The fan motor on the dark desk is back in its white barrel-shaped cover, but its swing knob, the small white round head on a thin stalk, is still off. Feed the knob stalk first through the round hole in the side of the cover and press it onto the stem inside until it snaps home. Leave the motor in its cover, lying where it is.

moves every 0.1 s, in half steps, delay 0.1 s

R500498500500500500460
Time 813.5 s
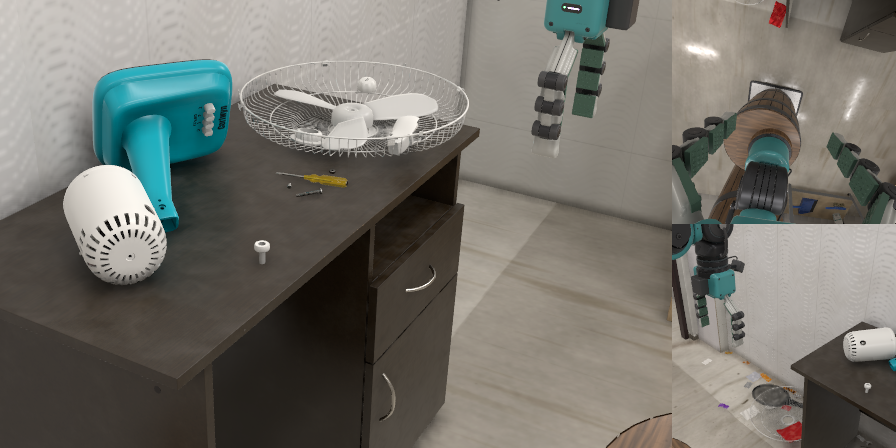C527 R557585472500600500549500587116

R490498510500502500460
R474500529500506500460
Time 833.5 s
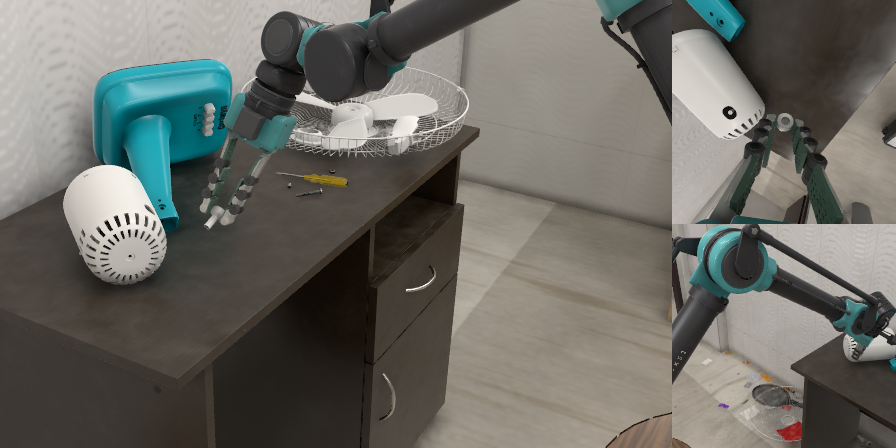C527 R459646553458590490585535460022

R473470511539508508500
R473470511540508506500
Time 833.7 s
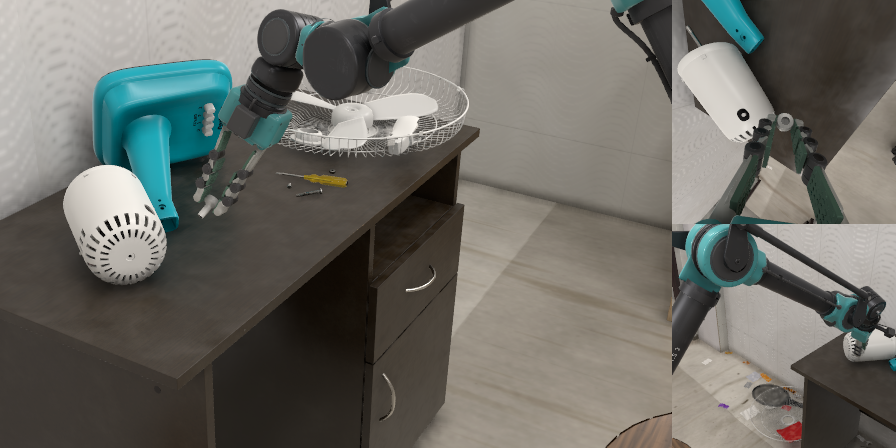C527 R457643554455589504582543463022

R471472510540506506500
R469476510538506506500
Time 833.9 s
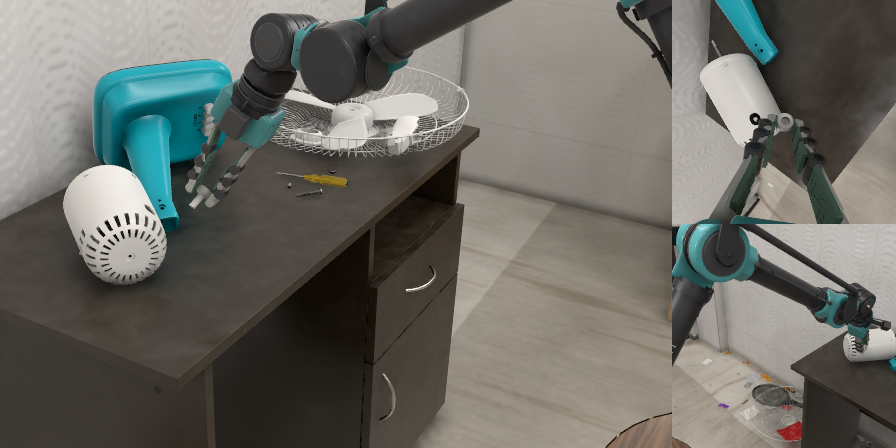C527 R454640555454587517580549467022

R472482508533506507500
R473488505529506506500
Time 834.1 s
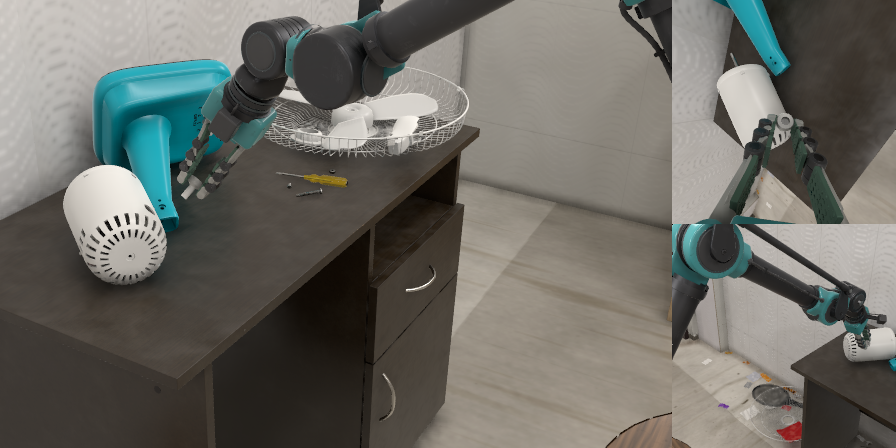C527 R451638557453583530579555473022

R477498501520504504500
R480504498510502502500
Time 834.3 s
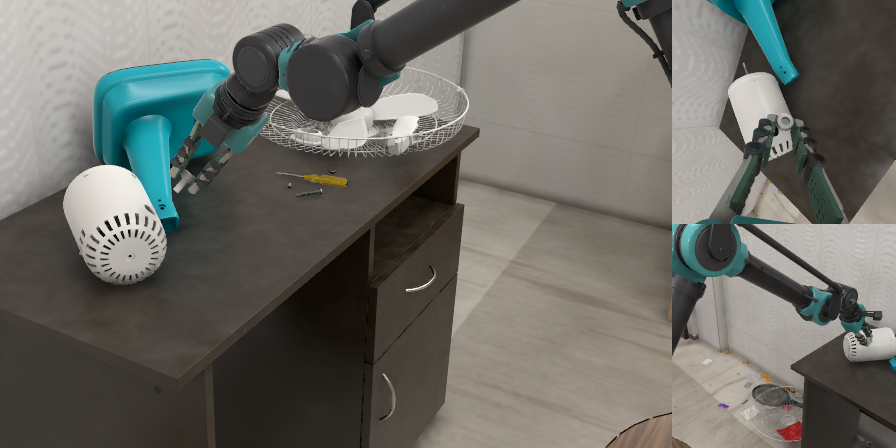C527 R448637558452578540577560477022

R490502498504500501500
hold
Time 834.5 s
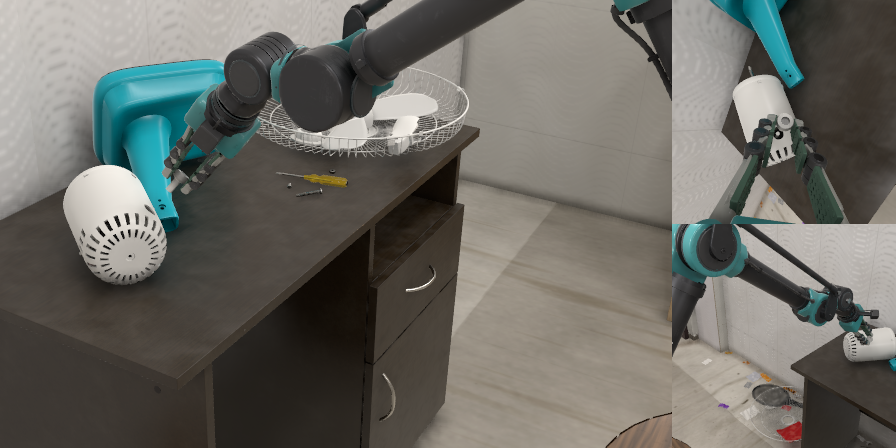C527 R446638558451576543576561479022

hold
hold
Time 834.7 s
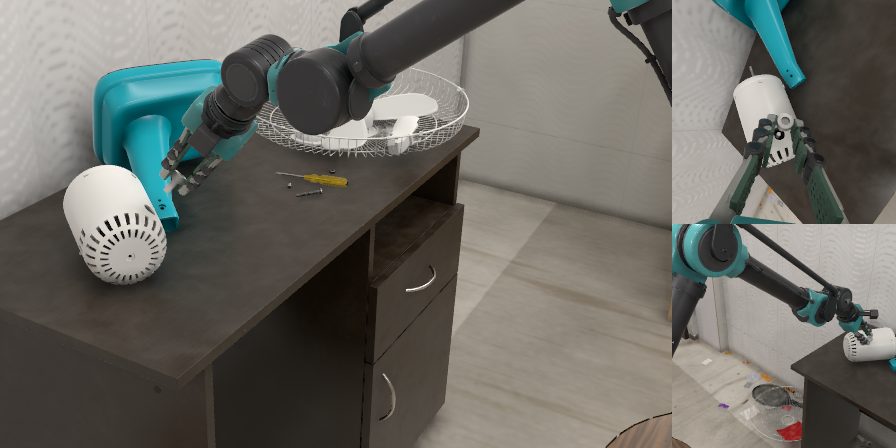C527 R445638558451576544577561480022

R500498498
hold
R502498500
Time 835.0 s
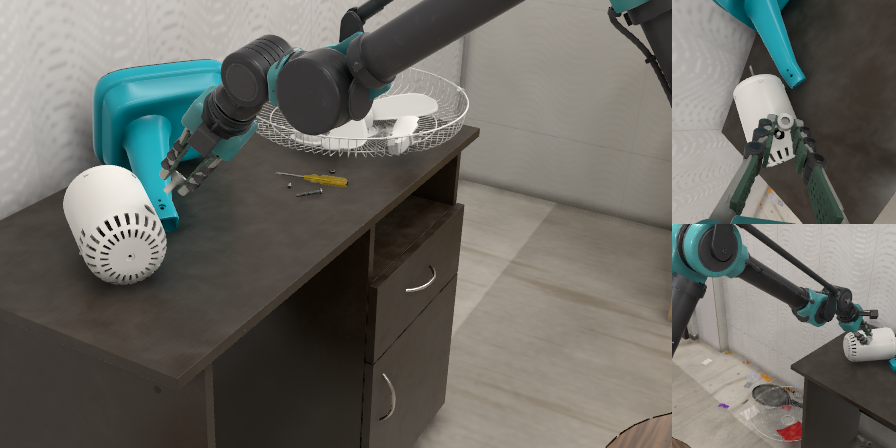C527 R445638557451576543576561479022

hold
hold
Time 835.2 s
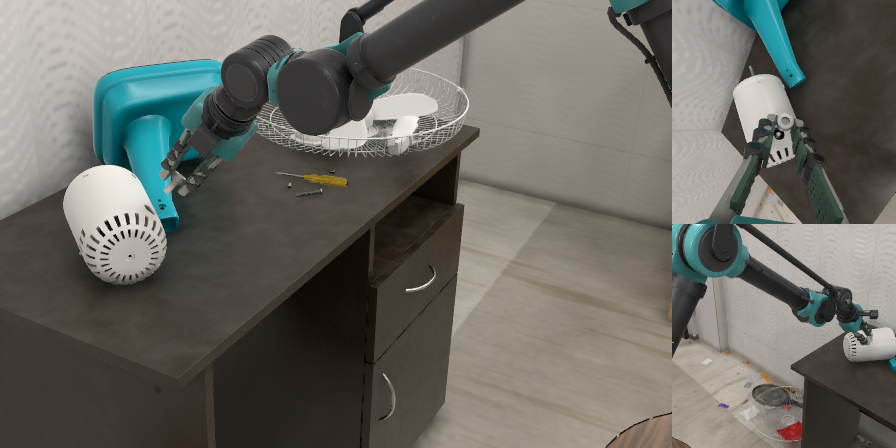C527 R445638558451576543576561479022

hold
R491508494
R480518490
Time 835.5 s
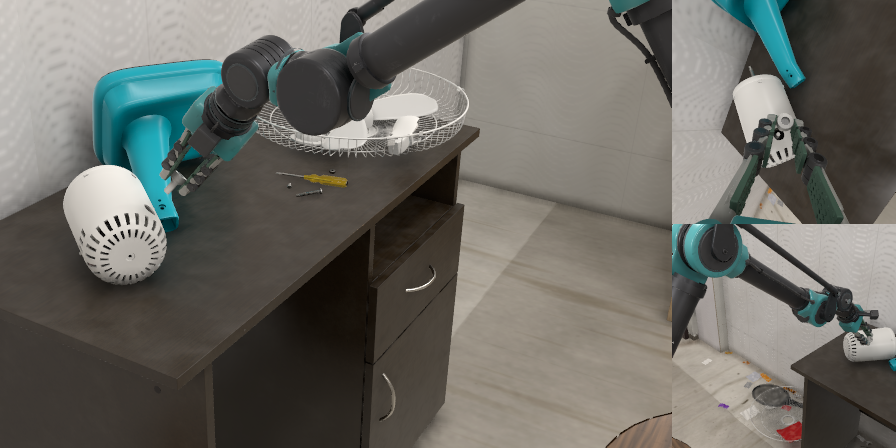C527 R445638558451576543576561479022

R476522489
R482518490
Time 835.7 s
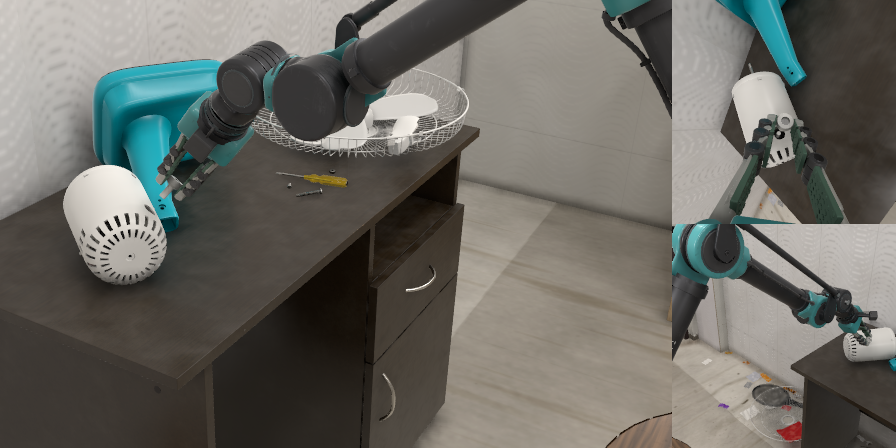C527 R443640557451576543576561479022

R485514493
R489510494
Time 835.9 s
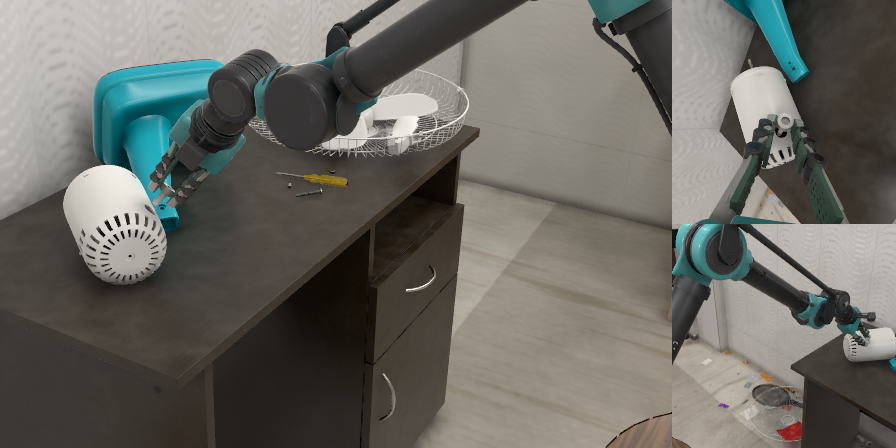C527 R441643556451576544576561479022

R491508494
R493506494
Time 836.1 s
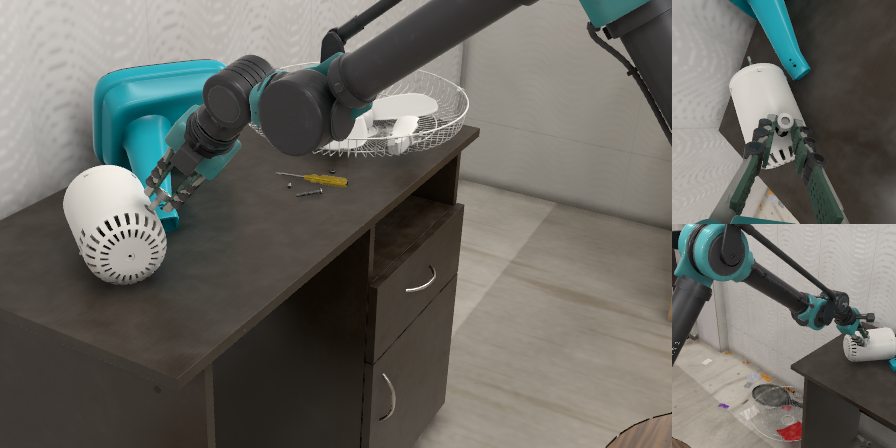C527 R439644555451576544577561479022

R493506494
R493508496
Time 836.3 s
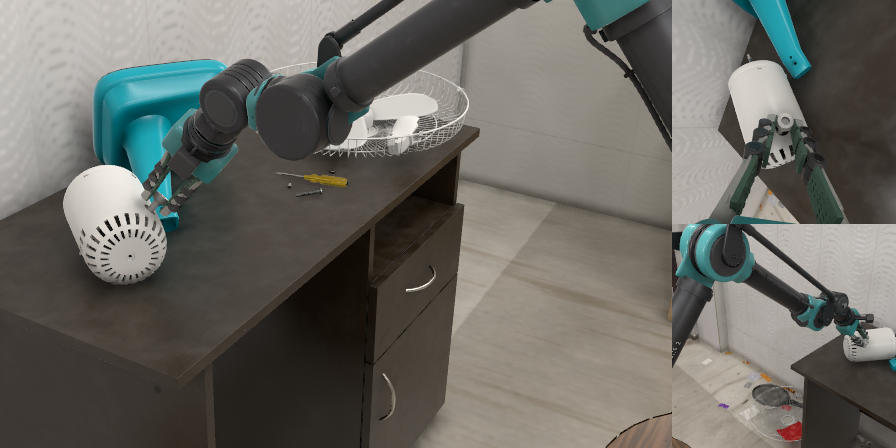C527 R438645555451576544576561479022

R492508498
R490510498
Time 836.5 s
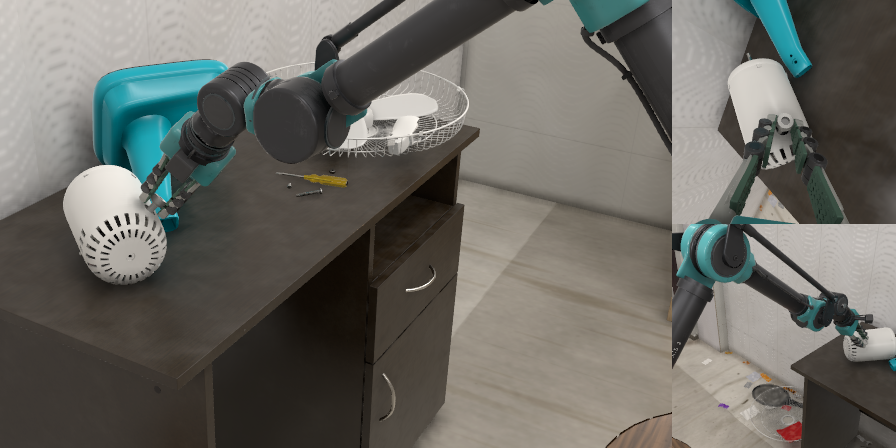C527 R438646555451575544576561479022

R490514498
R488516498
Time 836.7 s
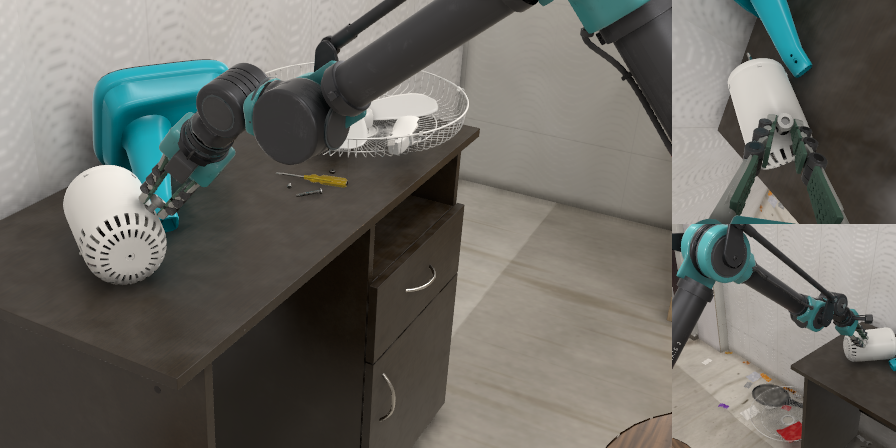C527 R438646555451575544576561479022

R488518500
R485520501
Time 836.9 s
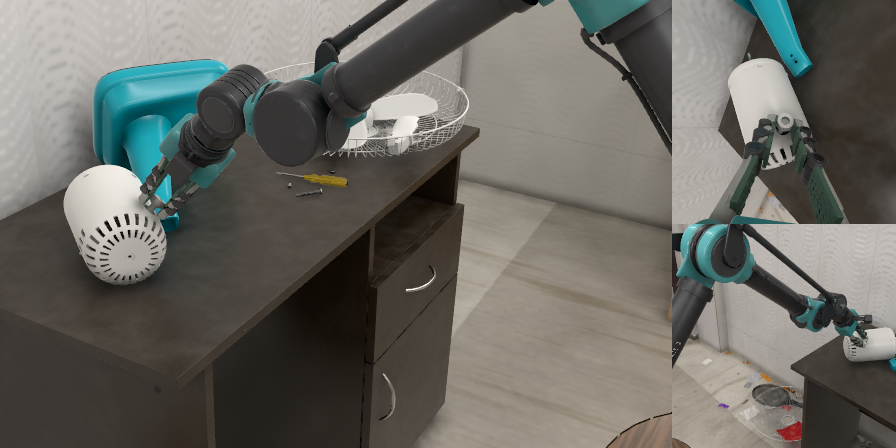C527 R438646554451575545576562480022

hold
hold
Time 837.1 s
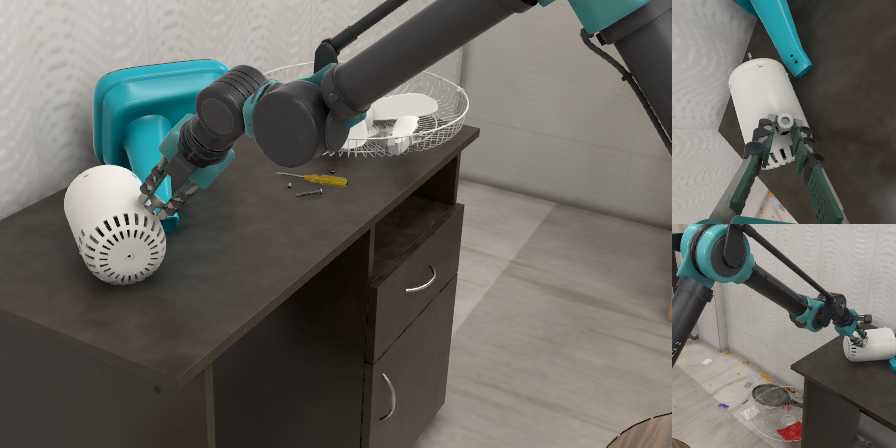C527 R438646554451575545576562479022

R492514500
R498506502
R504498503
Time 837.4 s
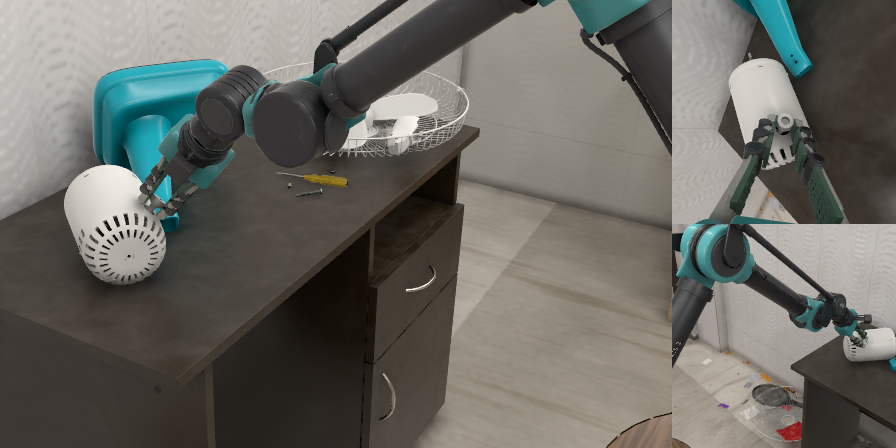C527 R438646554451575545576562480022

R508492502
R510488502
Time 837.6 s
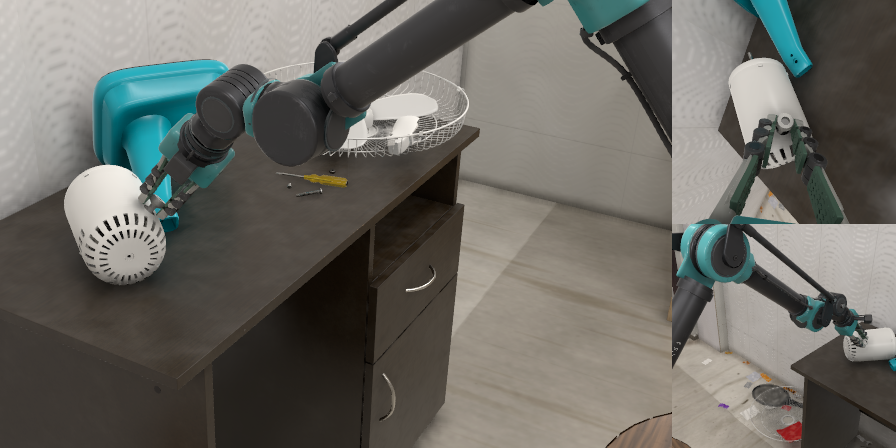C527 R438646554451575544576562479022

R508488500
R506490499
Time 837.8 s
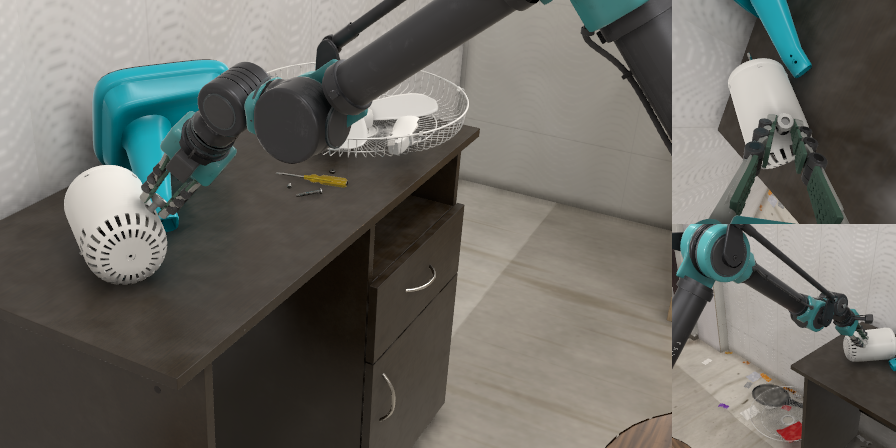C527 R438646555451576544576561480022

hold
hold
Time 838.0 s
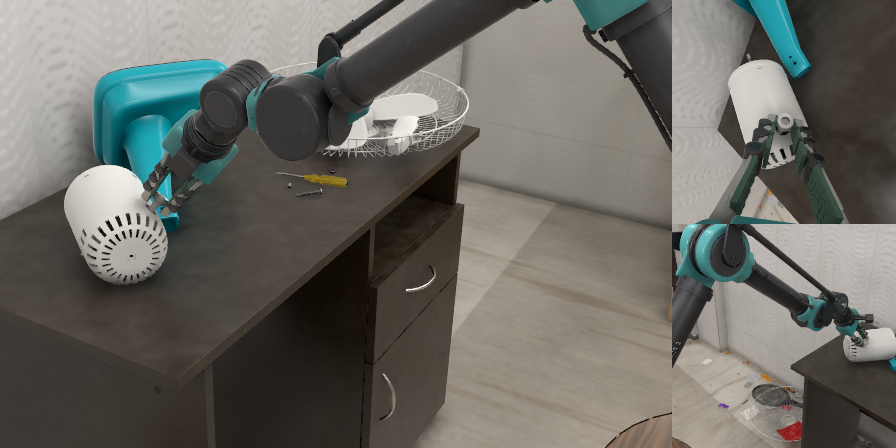C527 R439645555451576544577561479022

hold
R502492498500500502530
